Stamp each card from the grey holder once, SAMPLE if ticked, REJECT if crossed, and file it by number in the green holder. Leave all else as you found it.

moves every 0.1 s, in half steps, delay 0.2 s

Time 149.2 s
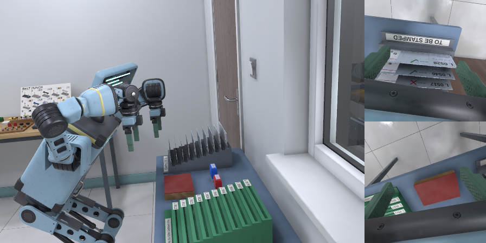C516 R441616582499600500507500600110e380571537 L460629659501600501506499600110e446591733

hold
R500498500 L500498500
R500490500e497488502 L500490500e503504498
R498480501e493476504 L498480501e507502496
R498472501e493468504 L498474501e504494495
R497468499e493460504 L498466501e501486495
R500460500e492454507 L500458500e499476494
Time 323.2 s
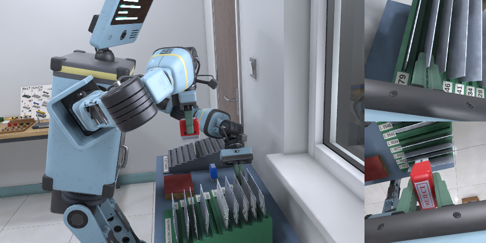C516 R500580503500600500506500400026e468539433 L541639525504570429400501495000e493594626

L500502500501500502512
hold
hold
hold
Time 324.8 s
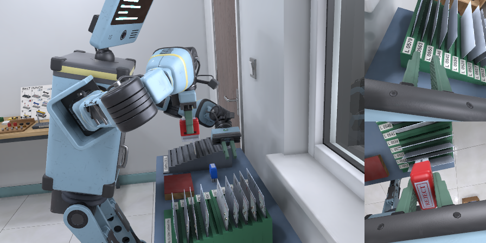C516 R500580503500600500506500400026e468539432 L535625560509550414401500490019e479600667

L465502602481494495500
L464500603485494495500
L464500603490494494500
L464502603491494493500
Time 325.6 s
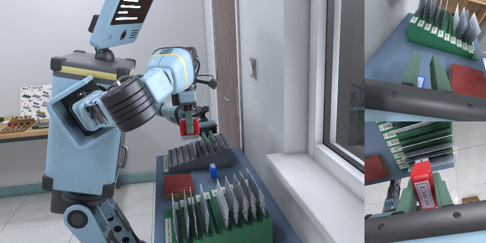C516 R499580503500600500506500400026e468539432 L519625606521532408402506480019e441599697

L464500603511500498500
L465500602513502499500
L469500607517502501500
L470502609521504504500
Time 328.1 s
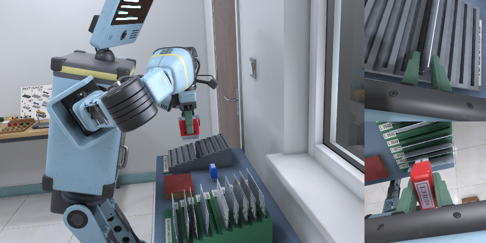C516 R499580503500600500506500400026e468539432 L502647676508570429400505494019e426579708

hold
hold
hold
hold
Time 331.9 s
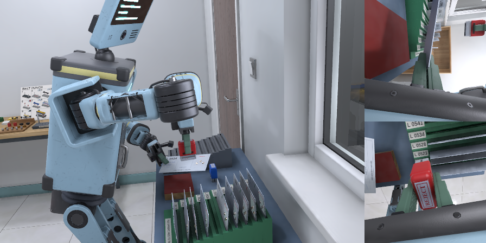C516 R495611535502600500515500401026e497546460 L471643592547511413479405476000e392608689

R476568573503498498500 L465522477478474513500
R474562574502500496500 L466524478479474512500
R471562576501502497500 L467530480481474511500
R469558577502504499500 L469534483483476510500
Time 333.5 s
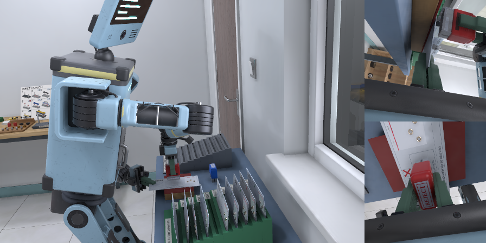C516 R478650583501600500507499400026e507575514 L459660583574499433499400500000e364615654

R500532500
R499532498
R499530498
R499522498
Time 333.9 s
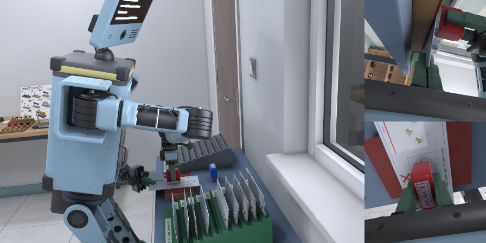C516 R478657584501600500505499400026e505579515 L458660583574499433499400500000e364615654

hold
R499512498500500500500
hold
R499508498
R499490498
R499468498
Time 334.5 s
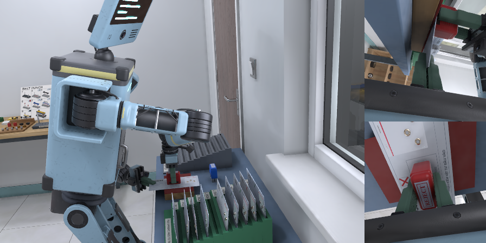C516 R478659584501600499506499400026e505580515 L458660583574499433499400501000e364615654

R500456493
R502450485502498499500e511464484 L500496500
R511446463502496499500 L500482500
R521444441503494498500 L503464501499502498500
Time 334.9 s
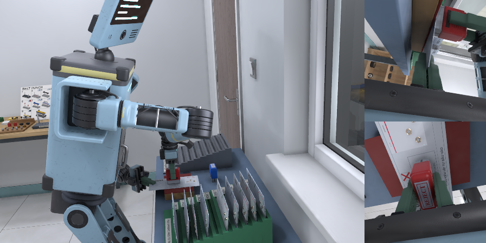C516 R478652583501600500506500400026e507575513 L459660583575499433499400501000e364615654

R526442426503494498500 L509452499502506492500
R527442421502494499500 L515448498505512485500
R528440423501494502500 L523448500507518480500
R529438424499496503500 L530452499506522475500
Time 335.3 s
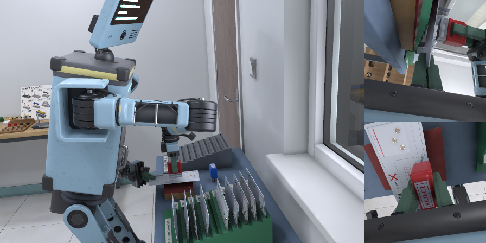C516 R483639569503600502510502401026e509565495 L460652583572497431495400499000e365613660

R528436425 L532456495507524473500
R525434425497498502500 L531460493510524473500
R523432426 L532466490511522472500
R522430428498502501500e461450419 L533468489510522473500
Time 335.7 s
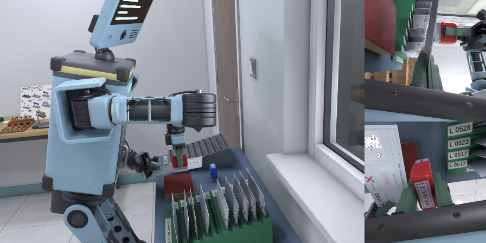C516 R489625552501600502512502401026e505554474 L466641583558489419476403496000e379616671

R519428430498504501500e457452423 L532470488510524473500
R517428431497502502500e452462428 L534472487512524474500
R515428428497502502500e446468430 L535474484512522474500
R514428429498504501500e441470433 L535474481512522474500
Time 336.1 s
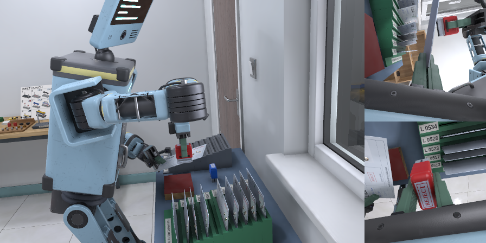C516 R493610536500600501511501401026e495545457 L473634580541486410456410494000e397619679

R511430428500506500500 L534476480515522475500
R511428426 L536474478517520474500
R512432423497504499500 L536478474517520474500
R511438426497504499500 L536480471515520475500
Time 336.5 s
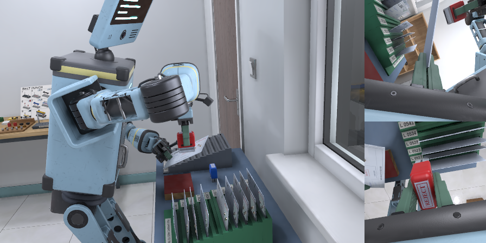C516 R496593520500600501508501400026e481540442 L480629576522490403438422494000e416620683

R512452435 L537480469518520475500
R512466446500502500500 L538480466518518475500
R508482470 L539480463520518474500
L536482460521516476500
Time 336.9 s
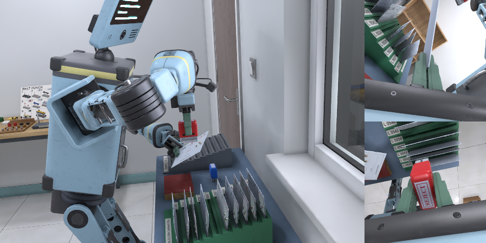C516 R499581505500600500506500400026e470540433 L488624569506501400423437495000e436618682

R500500500 L537484457522514475500
L535486453522514475500
L535486449523514477500
L533490446525512476500
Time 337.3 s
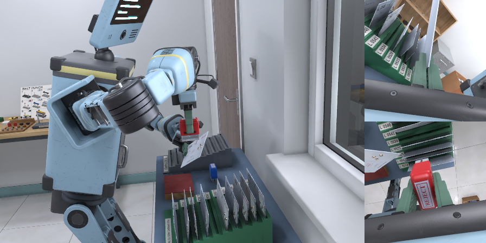C516 R499580503500600500506500400026e469540433 L496620560496517401412454496000e456613676

L532494441525510476500
L530498440526508477500
L528502437528506476500
L527508435528504476500
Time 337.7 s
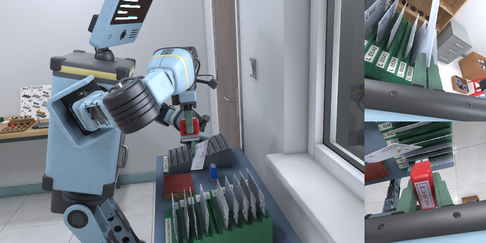C516 R499580503500600500506500400026e469540433 L504619547492536407404471497000e474606665

L523518433528502476500
L520530432529502478500
L514546441524500481500
L508558451519498484500e518498440
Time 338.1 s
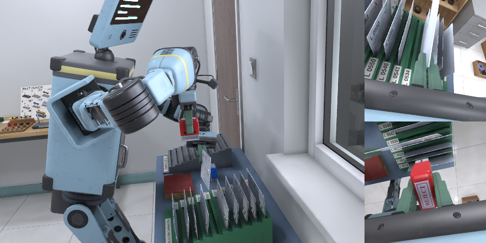C516 R499580503500600500506500400026e469540433 L509622533497557418401490496000e487599649

Re497494499 L503560470513498490500
L502552487
L500530496502500499500
L497512499
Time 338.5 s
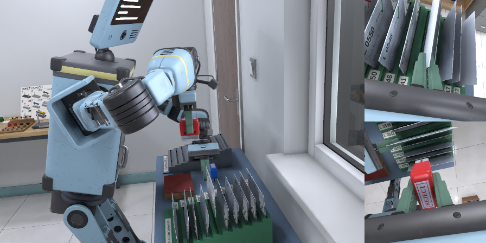C516 R499580503500600500506500400026e469539433 L511634523504567425400500495000e489600639

L500500500
hold
L500500500
L500506500
L500514500
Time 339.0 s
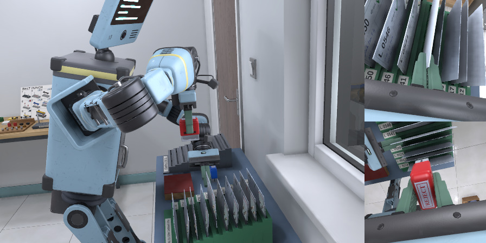C516 R499580503500600500506500400026e469539433 L511637523504567426400500495000e488601639

L501518502
L499518503
L499516505
L499512505502500499500
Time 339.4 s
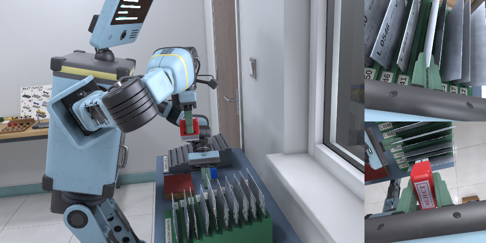C516 R499580503500600500506500400026e469539433 L511640523504567426400500495000e487603639

L500510500504500500500
L501512497505500501500
L500516496505500501500
L500518496504500500500
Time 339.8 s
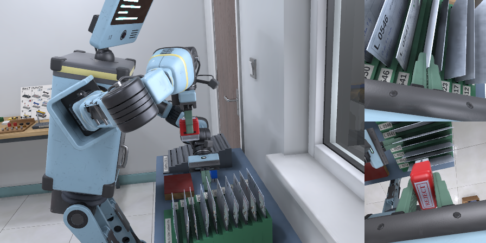C516 R499580503500600500506500400026e469539433 L511642524504568427400501495000e487603638

L499514498
L500510500
L500506500
L500502500
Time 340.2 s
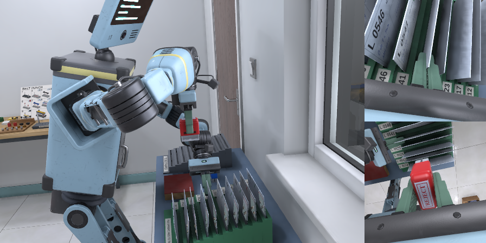C516 R499580503500600500506500400026e469539433 L511646523504570429400501495000e487604637

hold
hold
L500502500501500502512
hold
hold
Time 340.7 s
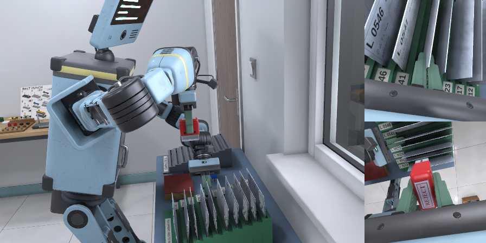C516 R499580503500600500506500400026e469539433 L511646523504570429400500495009e487604637

hold
R503506510500502500500 L500488507
R508516525499504498500 L499470522
R513530541501512497500 L499456533
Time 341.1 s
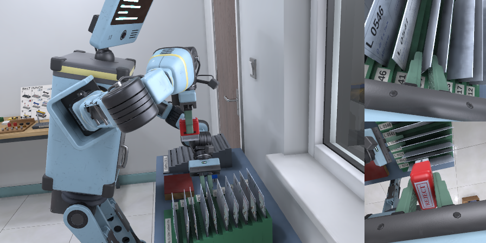C516 R500580503500600500505500400026e469539433 L511646524504571429400500495013e487603637

R519548551501522495500 L496452537499500498500
R523562554503528493500 L489458539499500494500
R524568556503534493500 L476470545496498489500
R523568554501536495500e550508545 L469478561491502485538
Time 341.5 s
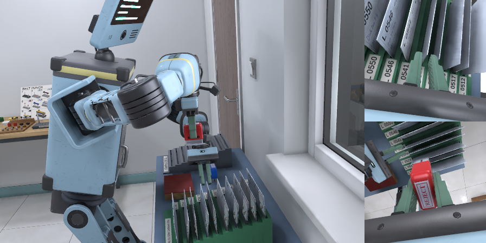C516 R504590514503600500490501400026e478540439 L509636532505570429400502495013e488600646

R520566553502536496500 L472480582489510486500
R520564553502538496500 L486476597492516491500e473464602
R519562551503538498500 L500476598497520499500
R517560553503538498500 L507466598500520507500
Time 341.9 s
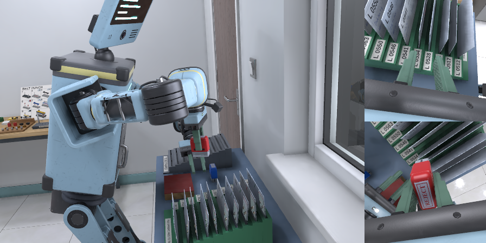C516 R508605526507600500463503407026e489544449 L504631549508565424401512500044e481597666

R517558553503538498500 L504456596503516512500
R516560554503538501500 L492450596505510513500
R514558555504536502500 L478448592507504512500
R514556555504536502500 L467450589506498510500
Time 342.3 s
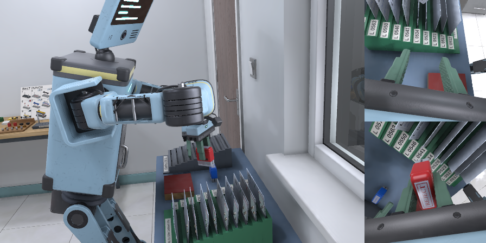C516 R512619537508600500438505422026e499550461 L504622570495566425401505511051e475585682

R516556554502538503500e528530558 L459452587504494507500
R514554555502538503500e524530560 L456454587505492504500
R514554555502536503500e519536559 L455458588504492502500
R516554554502536503500e515540556 L456462589504492502500
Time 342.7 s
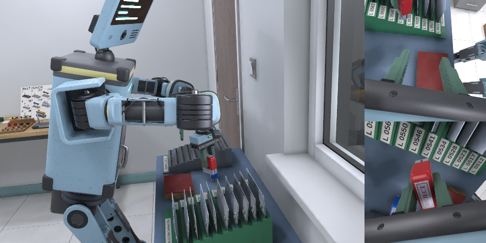C516 R515631550505600500418504443026e505558474 L495611590495569428400500507051e461576698

R517556553502538503500e512540556 L455466592503490501500
R517556553502538503500 L458470593503490501500
R518556554502536503500 L461474598502492499500
R520556549502534503500 L466480599502494499500
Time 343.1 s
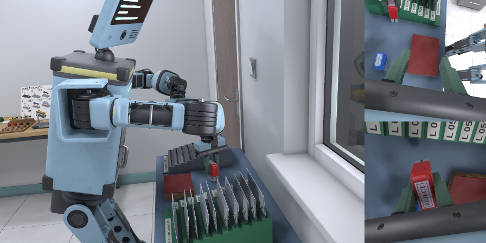C516 R519644561502600500405502468026e508567487 L486604610500570429400499499051e437565709

R518556543502532503500 L473484602502494499500
R514548531501524502500 L480488598
R508540516500514500500 L484494591501498502500
R504534507500506500500 L491498566e455486494
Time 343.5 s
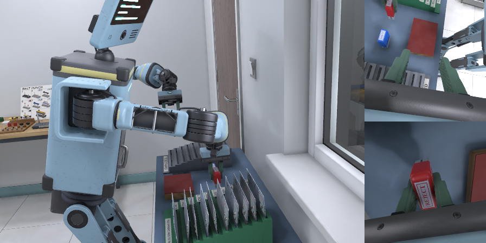C516 R522656571500600500400500491026e507576498 L479600632504571429400501495051e412553711

R501532502 L497500530500500500500
R502524499500500500529
hold
hold
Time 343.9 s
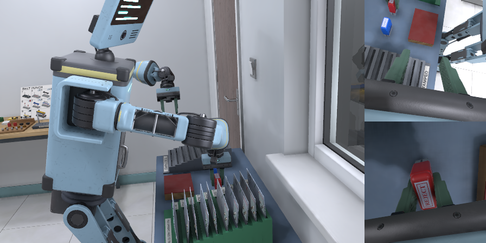C516 R523662572500600500400500494034e506581500 L478600641504571429400500494051e405551711

hold
hold
hold
R500490500
R500470500e504476495
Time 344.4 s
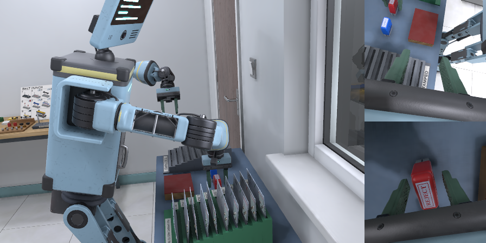C516 R523663572500600500400500494055e506581500 L478600641504571429400500494051e406551711

R500444500e508462490
R500418500e511452487
R499406498e510448485
R500398500
